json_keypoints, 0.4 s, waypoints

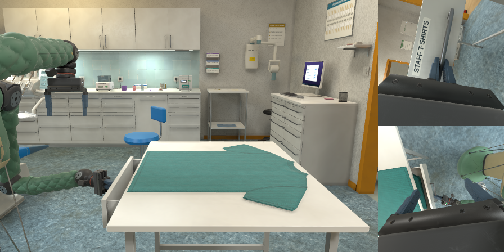R 507 -66 1071, 1 -14 -99, -100 -8 0, 110. L 605 148 699, 87 -50 0, 0 0 -100, 10. Base. Camera 943 -1057 1228, -1 98 -20, 100 1 0
{"right": {"points": [505.8, -49.0, 1190.2, 572.2, -60.1, 1071.5, 442.7, -71.1, 1071.2]}, "left": {"points": [501.0, 208.7, 699.1, 604.8, 148.5, 684.1, 604.9, 148.5, 714.0]}, "base": [0.0, 0.0, 0.000]}

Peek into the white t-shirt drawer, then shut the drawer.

{"right": {"points": [505.4, -48.8, 1190.3, 571.9, -59.9, 1071.6, 442.3, -71.0, 1071.3]}, "left": {"points": [333.9, 209.8, 700.6, 437.7, 149.5, 691.0, 437.7, 149.6, 711.0]}, "base": [0.2, 0.0, 0.000]}
